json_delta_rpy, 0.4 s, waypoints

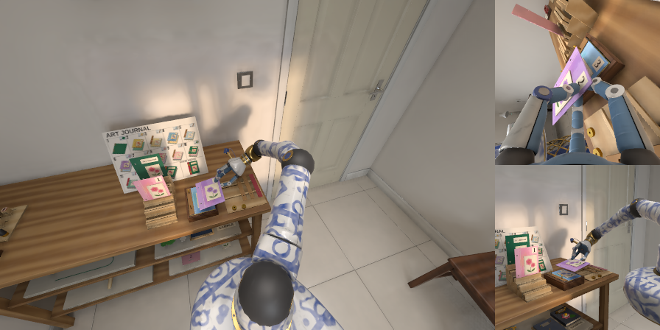R 544 -179 920, 21 87 -45, -17 -42 -89, 8, tips 0 -5 143, 14 7 147, -13 8 148. Base. Camera 2 98 1601, 55 -46 -70, -65 -76 0

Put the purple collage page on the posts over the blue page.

{"arm": {"position": {"x": 25.4, "y": 28.5, "z": -5.0}, "rotation": {"roll": 1.3, "pitch": -1.1, "yaw": 0.0}, "grip": 0.00, "thumb": {"thumb_x": 0.0, "thumb_y": 7.5, "thumb_z": -4.3}, "index": {"index_x": -3.1, "index_y": -7.3, "index_z": -2.6}, "middle": {"middle_x": 2.0, "middle_y": -8.0, "middle_z": -2.2}}, "base": {"forward": 0.0, "left": 0.1, "turn_left": 0.0}}
